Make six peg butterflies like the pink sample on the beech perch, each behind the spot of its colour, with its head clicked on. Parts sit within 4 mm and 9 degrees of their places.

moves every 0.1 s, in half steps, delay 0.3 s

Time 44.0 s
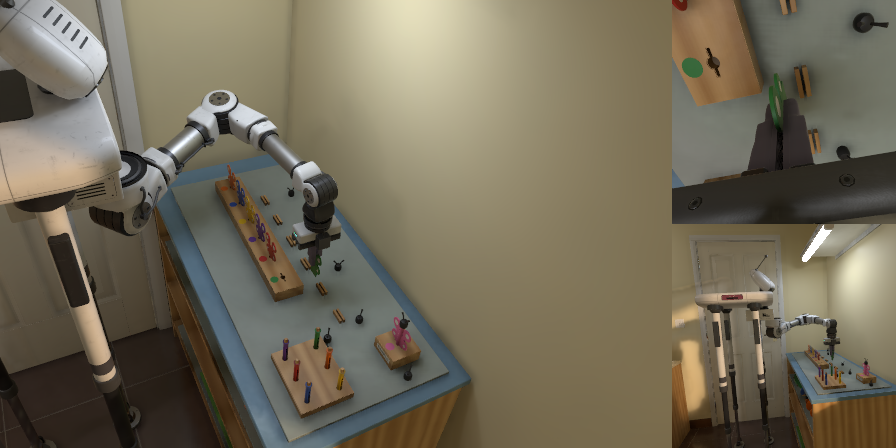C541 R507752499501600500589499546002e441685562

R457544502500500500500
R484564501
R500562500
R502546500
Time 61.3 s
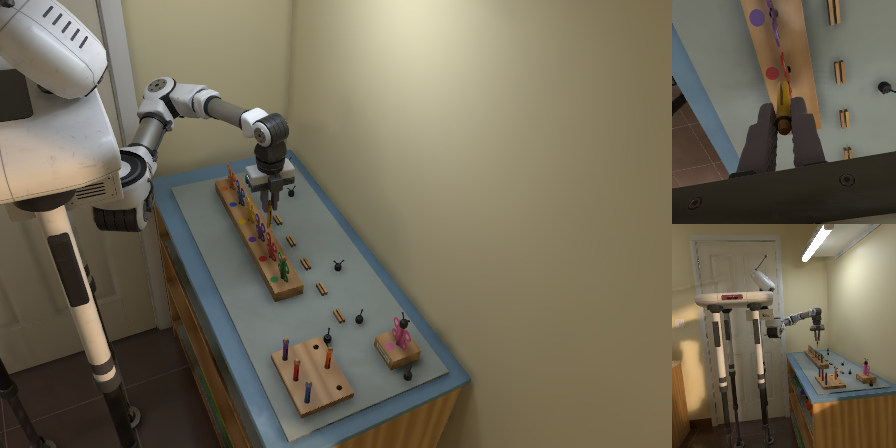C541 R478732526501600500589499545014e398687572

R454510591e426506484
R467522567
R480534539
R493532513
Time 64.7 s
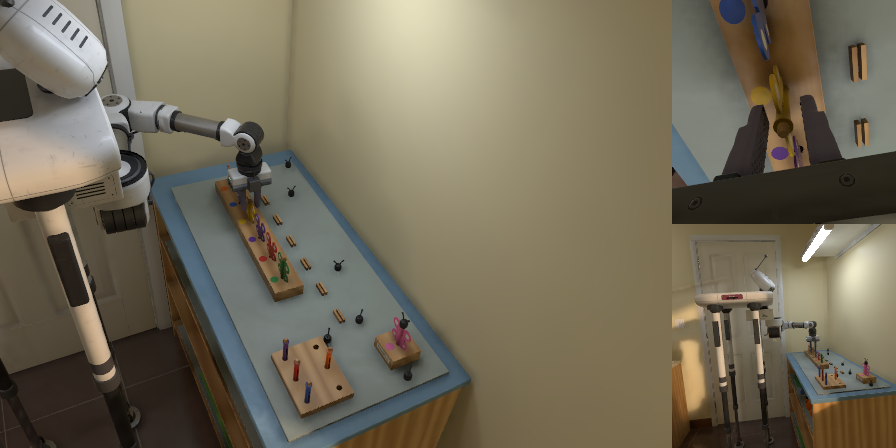C541 R464759554502600500590498545029e375702569

R521456435
R527478410
R532496394
R533502392
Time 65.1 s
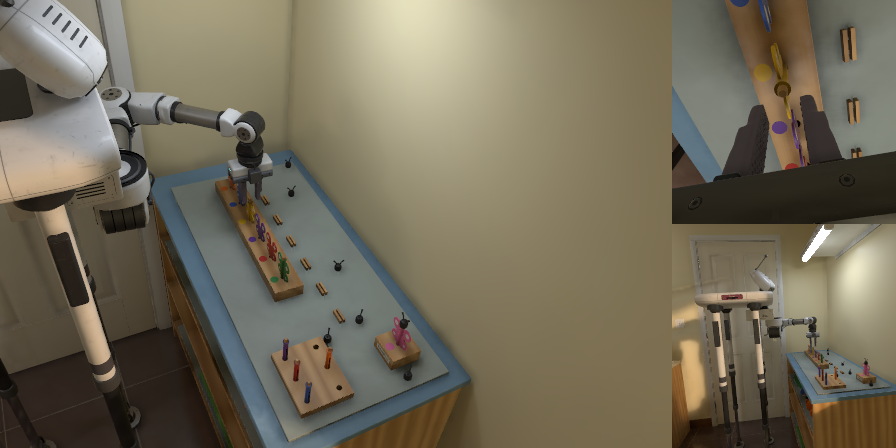C541 R466749547502600500589498545029e378695570

R533504390
R533504390
R533504392500498500500e610488499
R533504392
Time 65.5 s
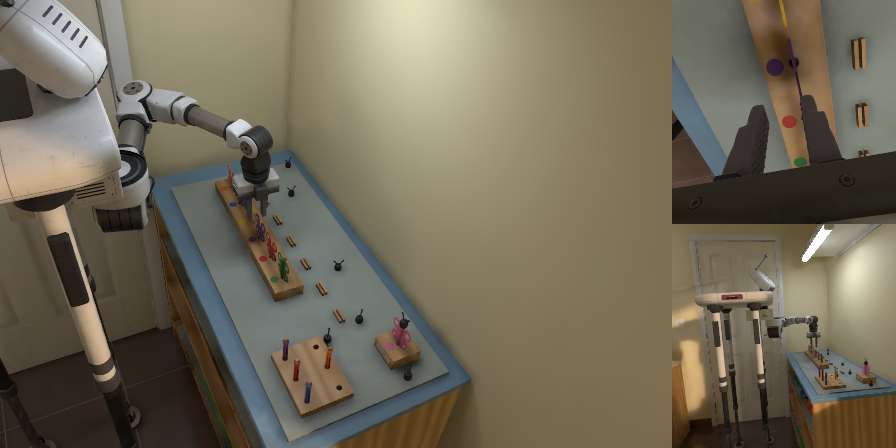C541 R473748526501600500589499545029e395691572

R533504390
R533504390
R533504392
R533502392
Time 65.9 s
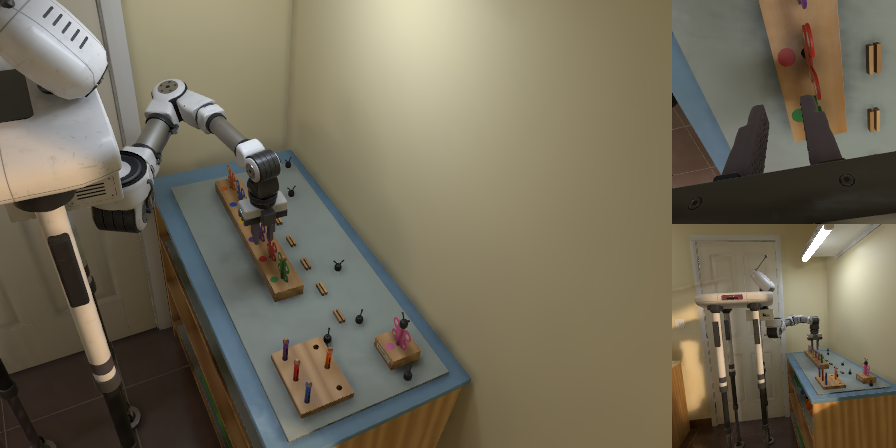C541 R479749503501600500589499545029e419688570

R533502392
R533504390
R531504390
R531504392
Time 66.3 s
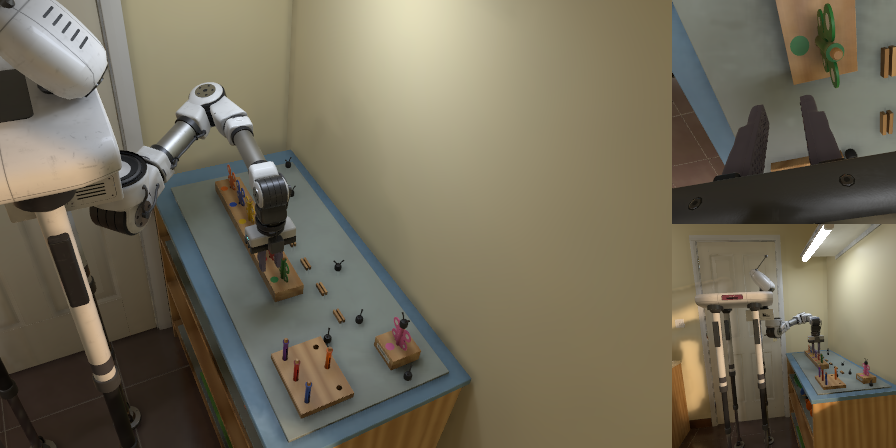C541 R486750481501600500589499545029e444684561

R531502392
R532504394498498500500
R529506402e573512416
R525510413e559512426
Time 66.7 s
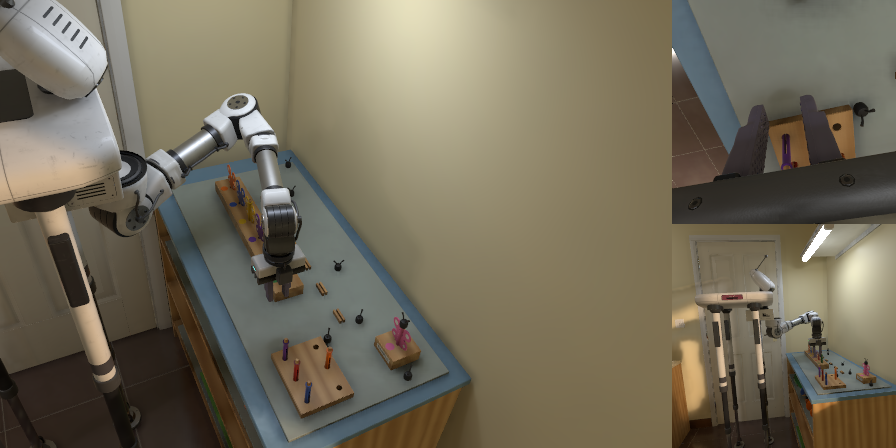C541 R492751459500600500589499545029e466682544

R517516440
R510522467
R504516489
hold
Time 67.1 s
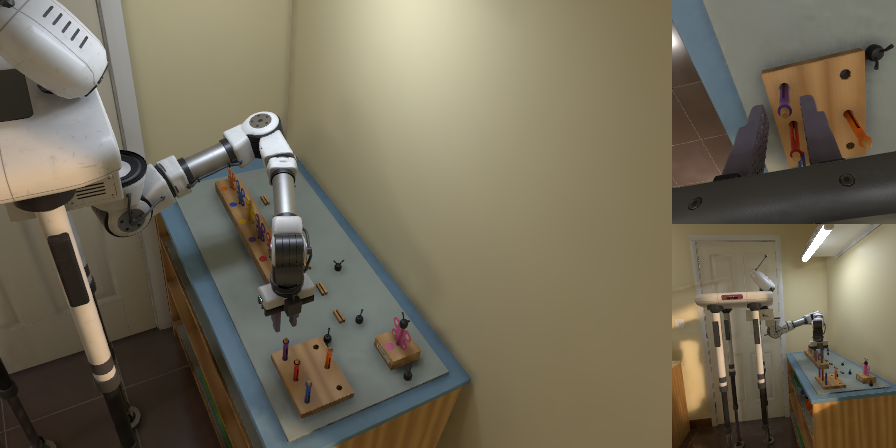C541 R497753441500600500589500546029e478684529

hold
hold
R500510500
R500520500
R500532500
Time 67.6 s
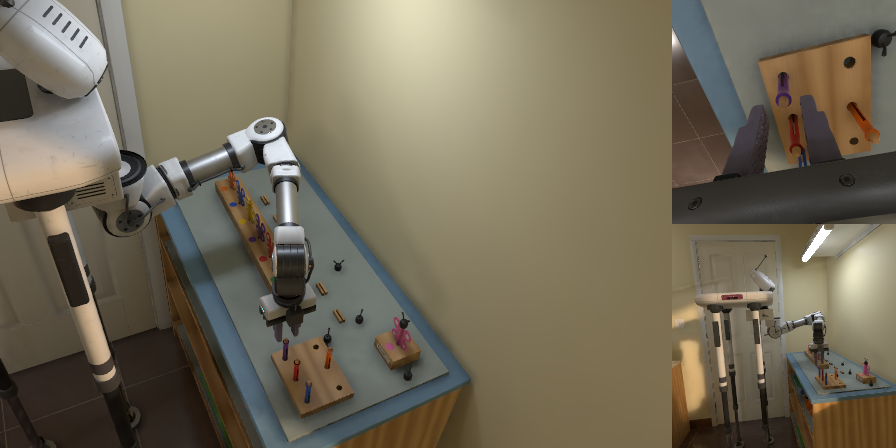C541 R498755440500600500589500546029e479685527

R500536500
R500536502
R500530502
R500518500
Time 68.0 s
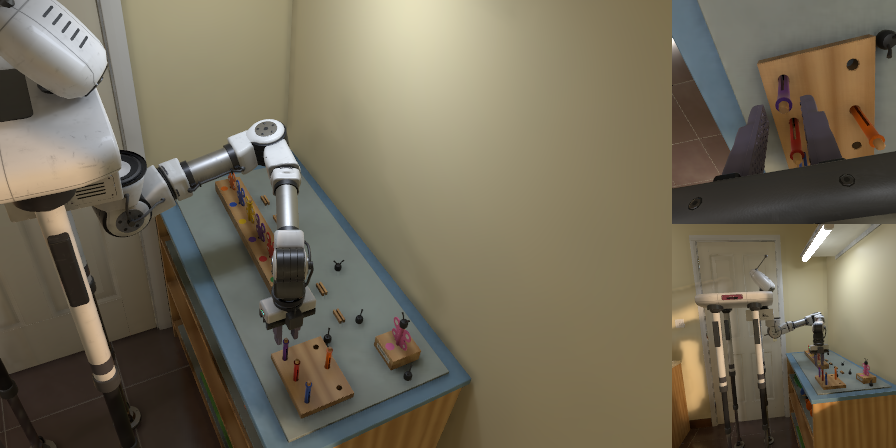C541 R498760440500600500589500546029e480687527

hold
hold
R500500500500500500472
hold
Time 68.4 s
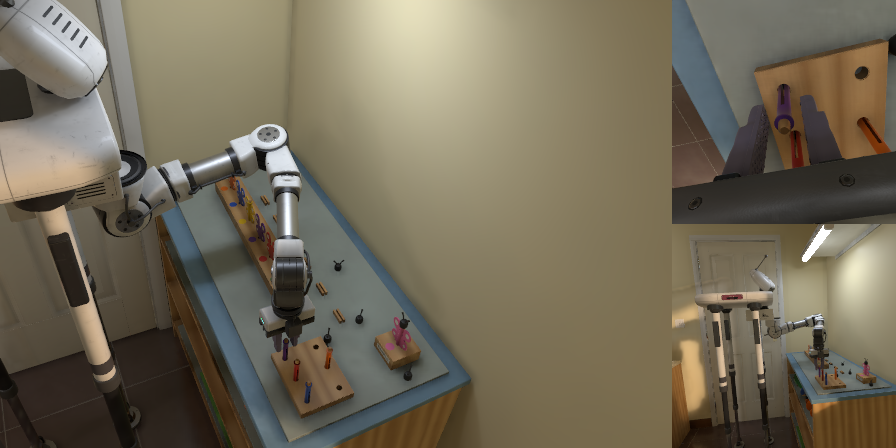C541 R498765440500600499589500546029e481689527

hold
hold
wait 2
R500496500
R500482500
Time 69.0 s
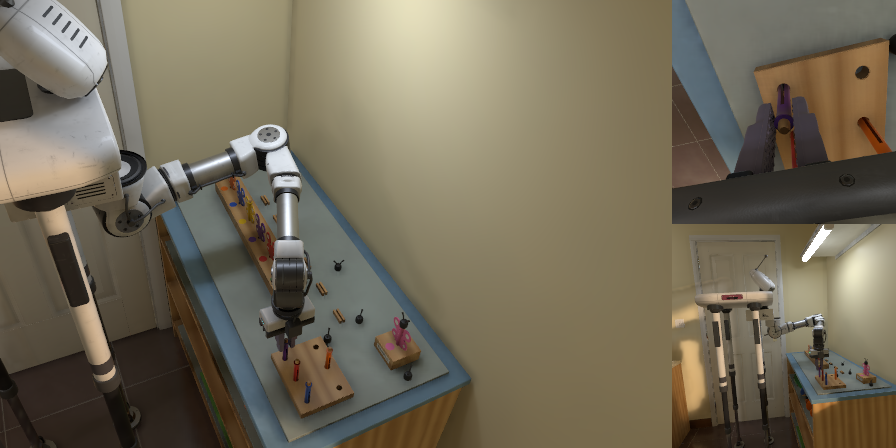C541 R498765440500600499589500546014e481689527

R499464504
R494446521
R487438546
R480446576
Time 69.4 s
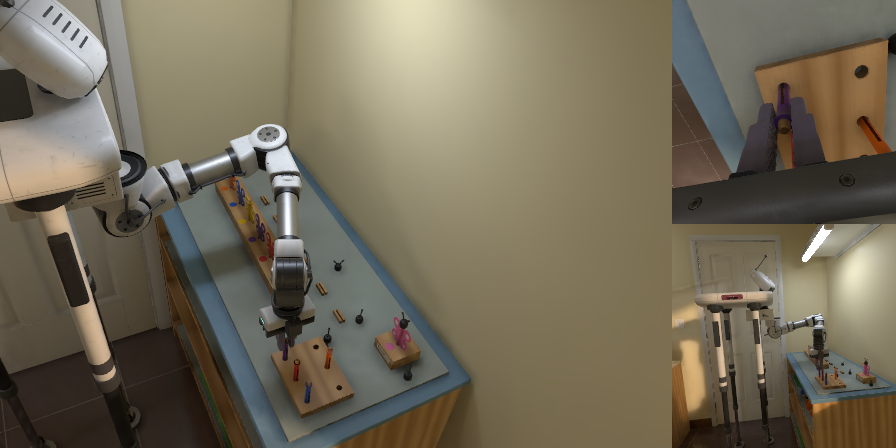C541 R498762440500600500589500546014e480688527

R475462597
R473472609
R471474611
R471474611
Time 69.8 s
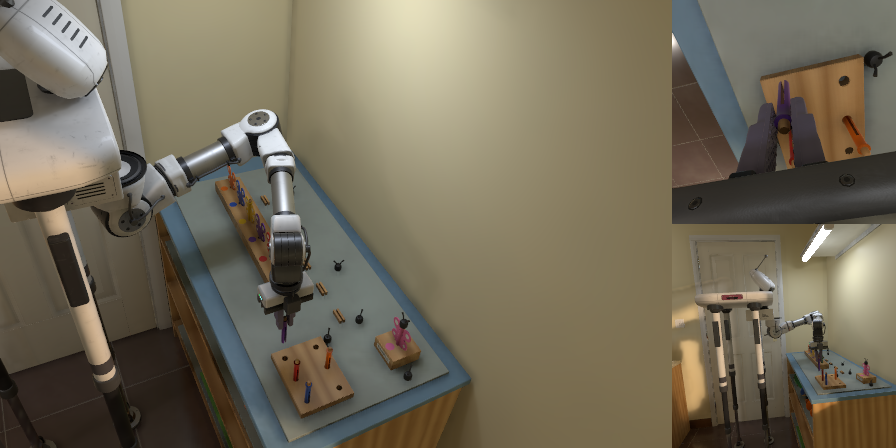C541 R495751451501600499589500546014e469682540

R471476611502502502500e398510576
R472476613
R473476611
R471474611500500500500
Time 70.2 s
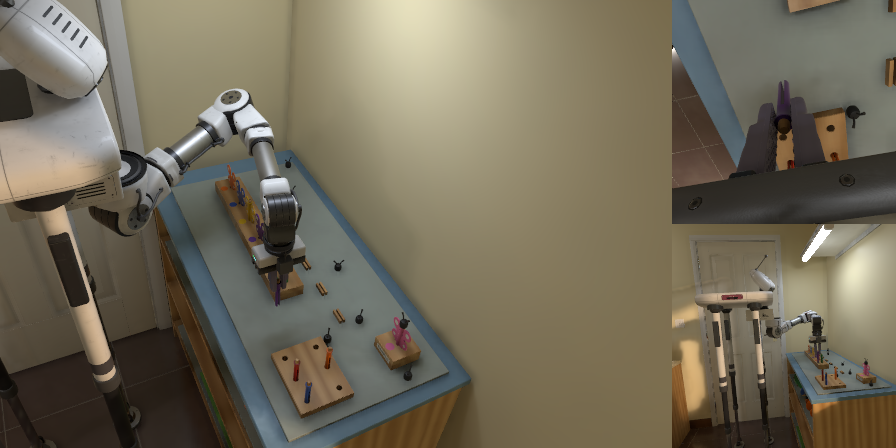C541 R489746474501600499589500546014e449682558

R471474611
R471476612
R471476611
R471476611
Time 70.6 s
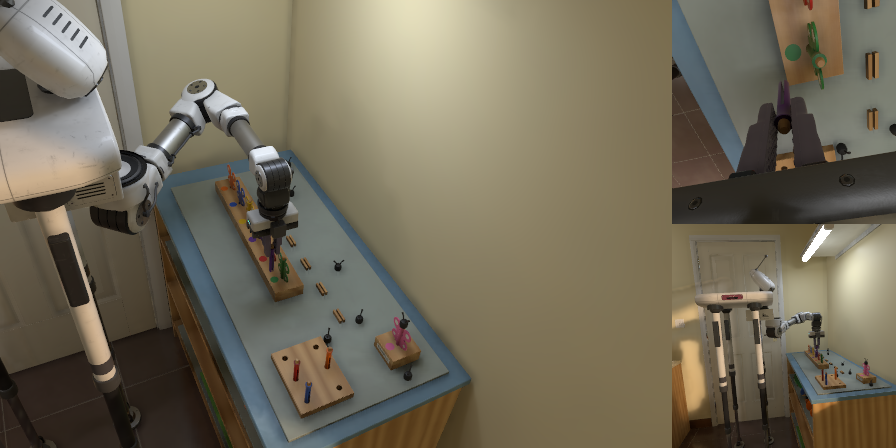C541 R483740497501600499589500545014e424685569

R473476609
R474482603
R477492591e427504496
R485510560e447484492
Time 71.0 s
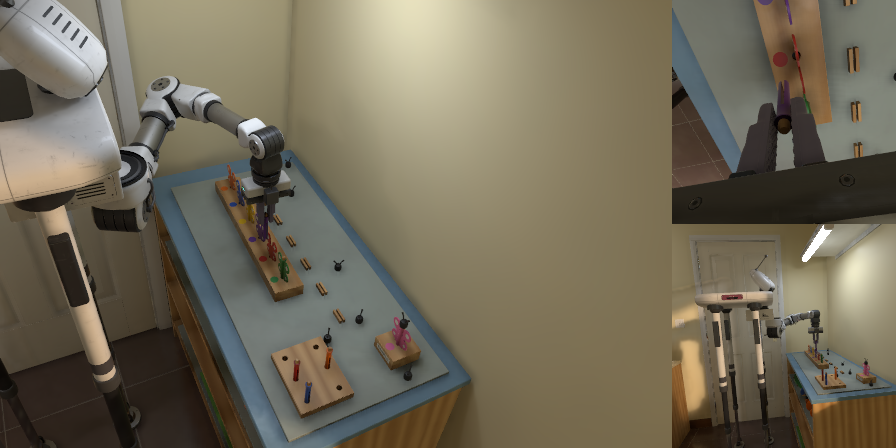C541 R477735519501600499589499545014e402689572

R492524531e469486494
R498520510
hold
R500502500
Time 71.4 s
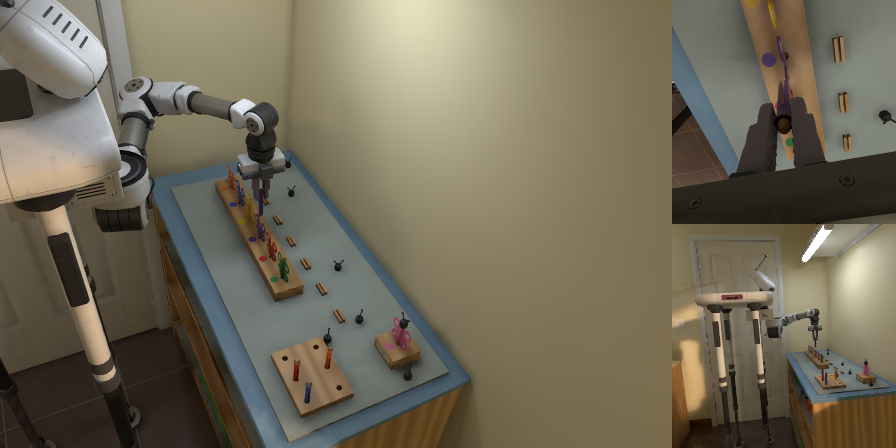C541 R473735535501600500589499546014e391688571

hold
R500502500
R500510500
R500522500
R502534500
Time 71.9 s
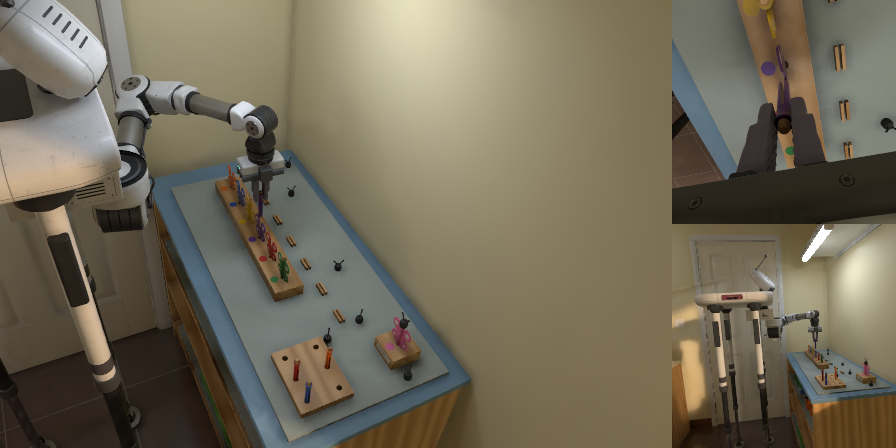C541 R473737536501600500589499545014e391688571

R502540500
R500538500
R500534500
R500538500
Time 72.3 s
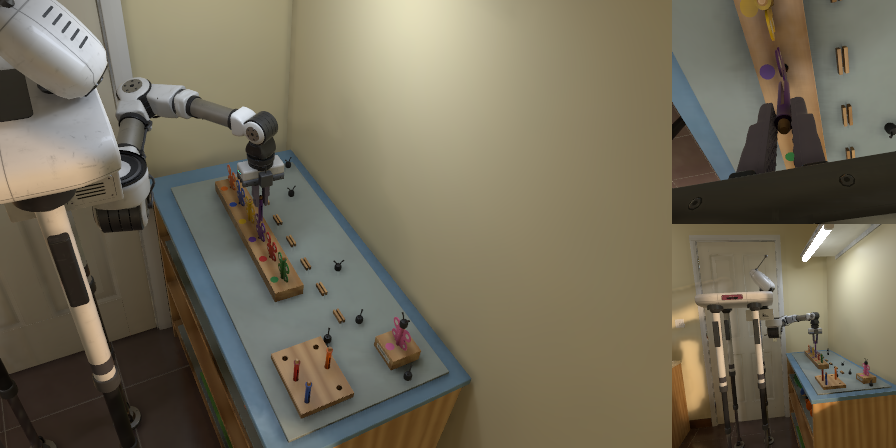C541 R473743536501600500589499545014e391691572

R500546502500500502500
R500546502
R502540500
R500536500
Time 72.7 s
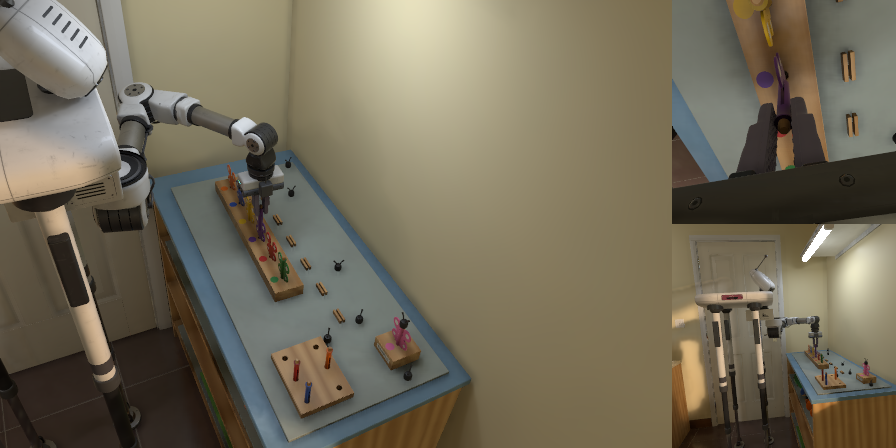C541 R473752536500600500589500545014e391695572

R500532500
R500520500
R500508500
hold
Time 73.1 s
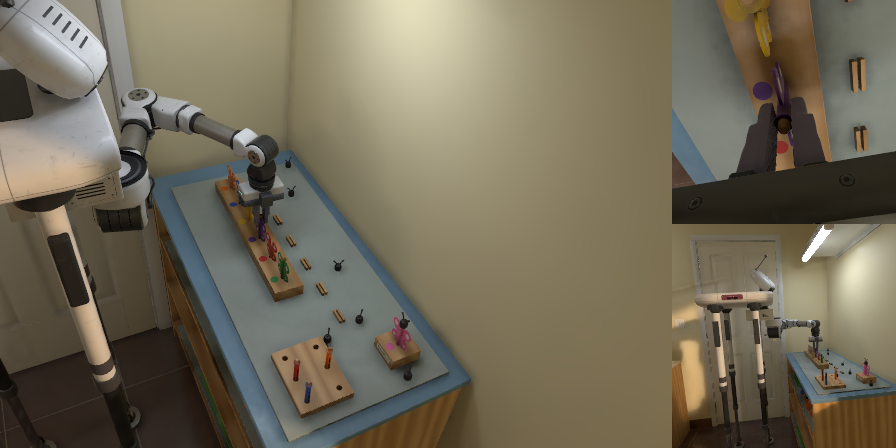C541 R473759536500600499589500545014e391699573

hold
R500504500500500500515
hold
hold
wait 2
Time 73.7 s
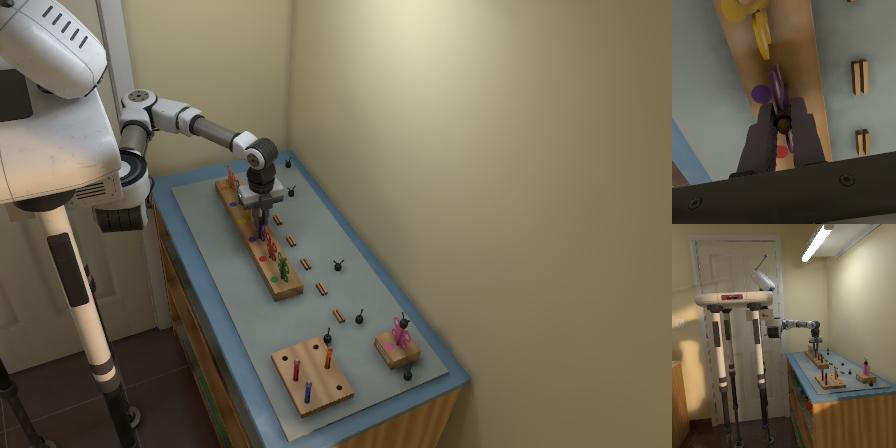C541 R473760536501600500589500545014e391699573

hold
R500488500
R500472500
R504452491
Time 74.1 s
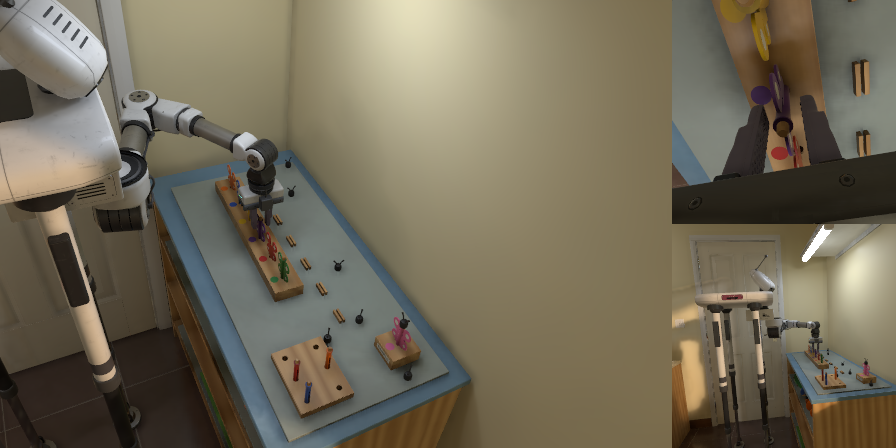C541 R473760536500600499589500545029e391699573

R510438471
R519446441
R527470410
R535492393
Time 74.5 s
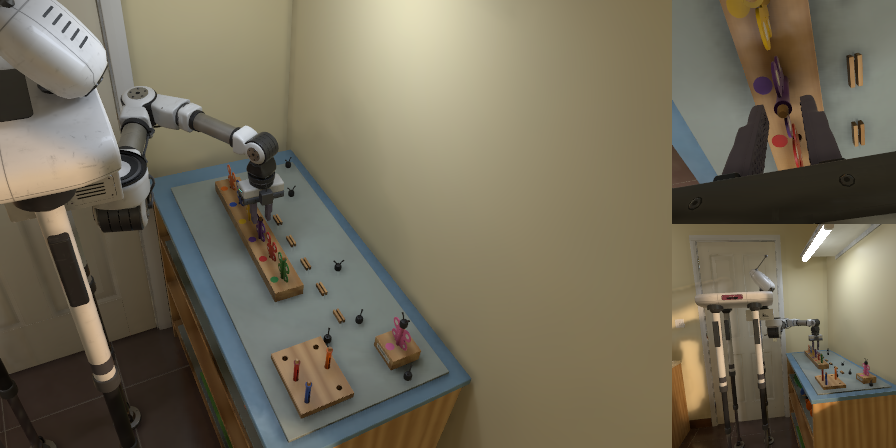C541 R474752534500600500589500546029e393695573

R536500385
R536504385
R536504385
R536504387
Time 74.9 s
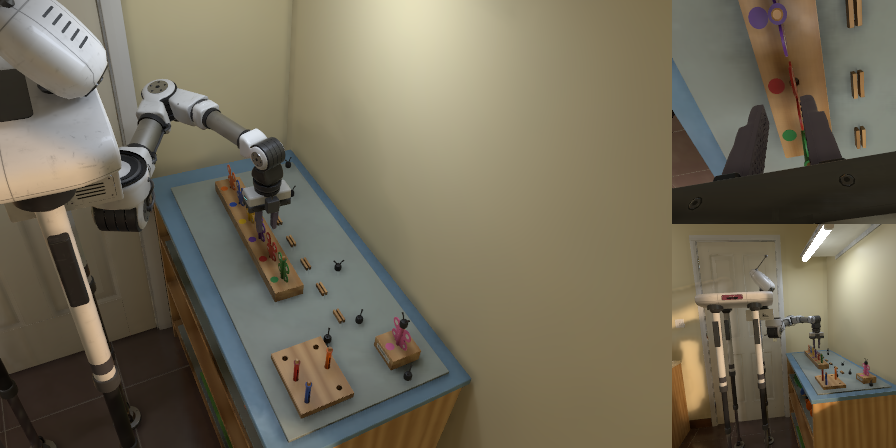C541 R481748513500600500589500545029e412689572

R536504385500500498500
R536504385e620494445
R536504385
R536504387
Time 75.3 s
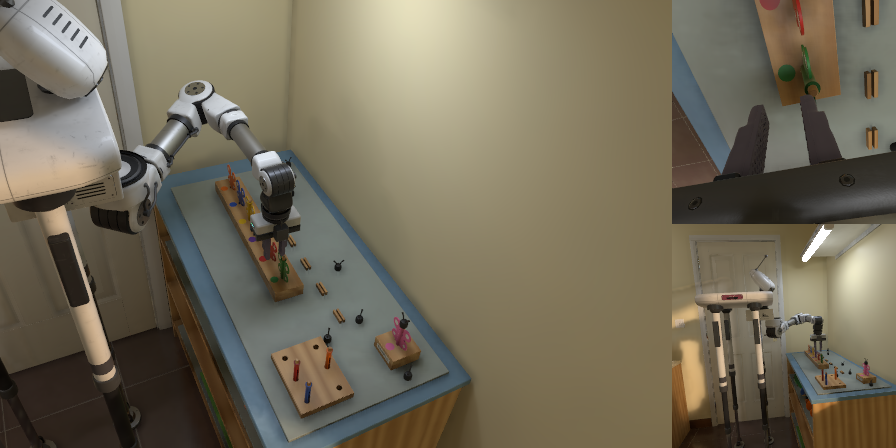C541 R488749490500600500589500546029e438685564

R536502387
R536502385
R536504385
R536504385
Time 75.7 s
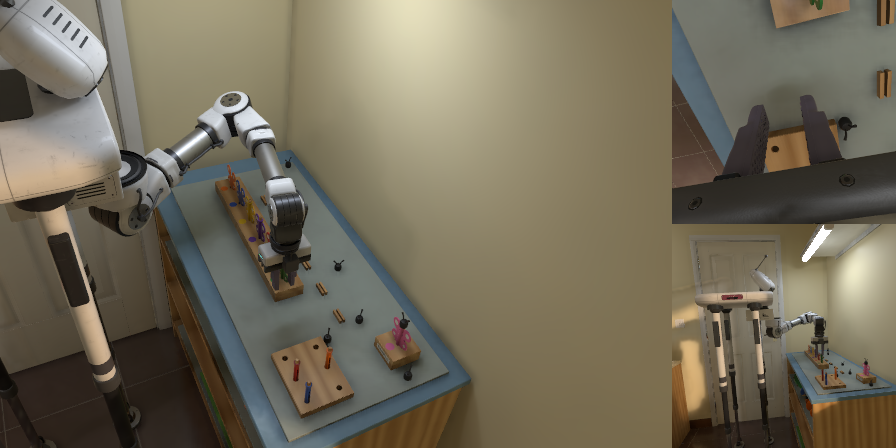C541 R495750467500600500589500546029e461684549

R534502386498500498500
R534502386
R536504387
R535504391
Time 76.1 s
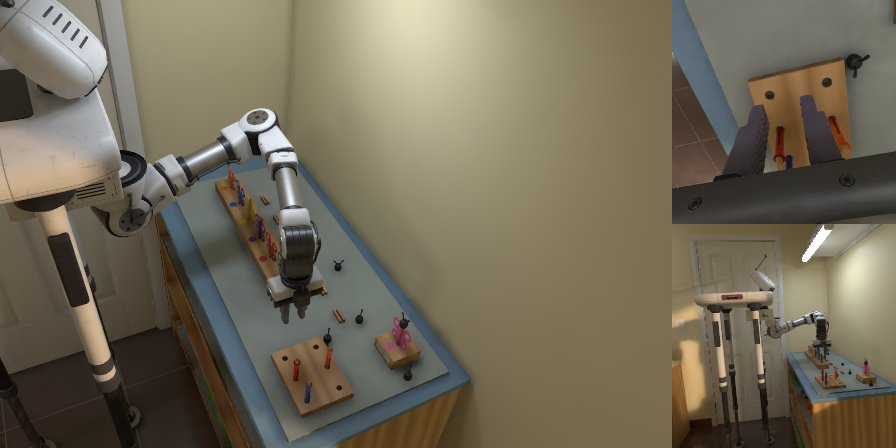C541 R502750443500600500589500545029e478683529

R532506398
R523512421
R516522450
R509522475
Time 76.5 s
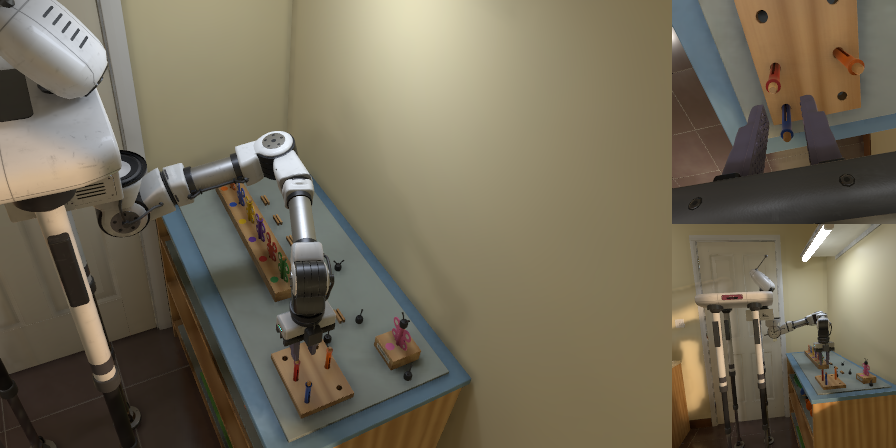C541 R510751421500600500589500546029e487685507

hold
hold
hold
R502510500
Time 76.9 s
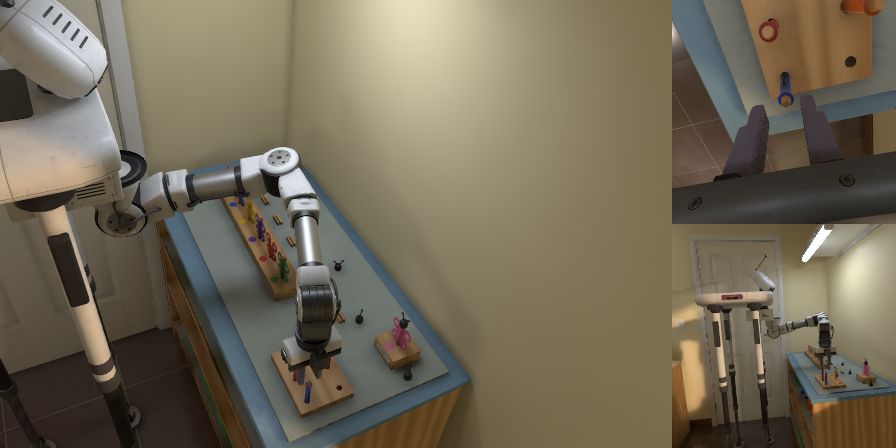C541 R512755413500600500589500546029e490687500

R502522502500498502500
R502532502
R502536500
R500536500
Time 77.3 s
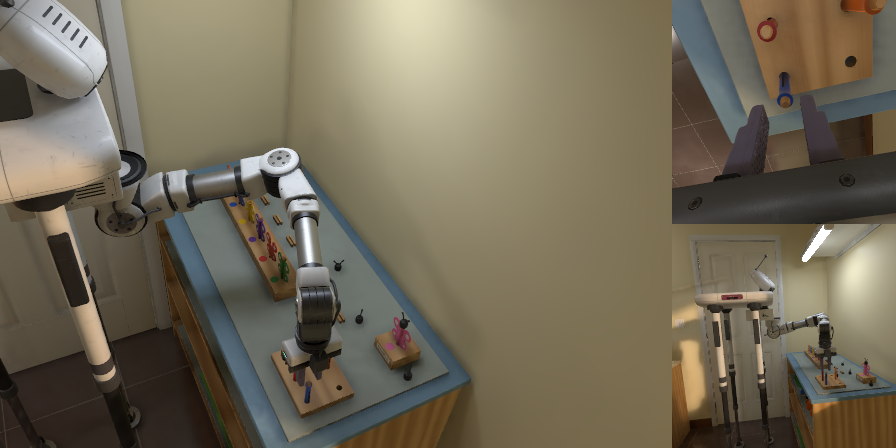C541 R512757414500600500589500546029e490688500

R500530500
R500518500
hold
hold
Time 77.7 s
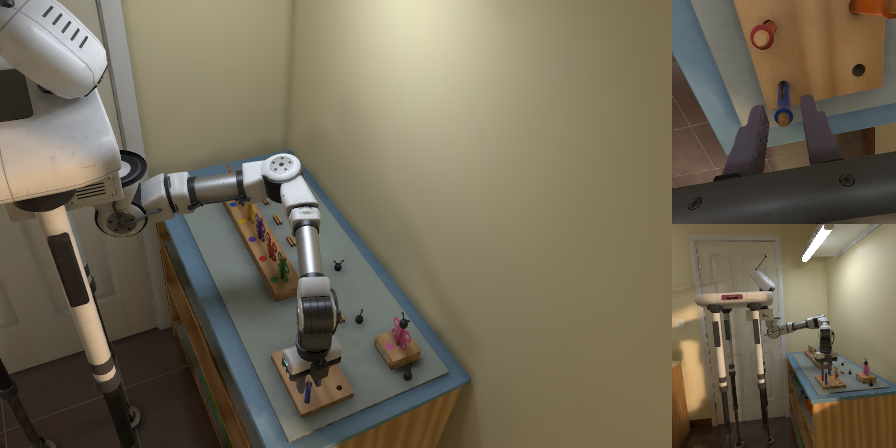C541 R512764414500600500589500546029e491692500

R500500500500500498472
hold
hold
hold
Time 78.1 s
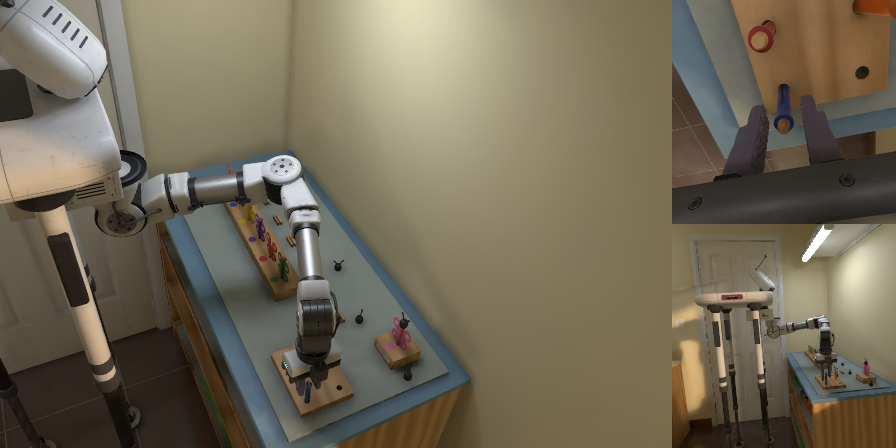C541 R512765414500600500589500546029e491692500

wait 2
R500496500
R500482500
R500464500
R498438500
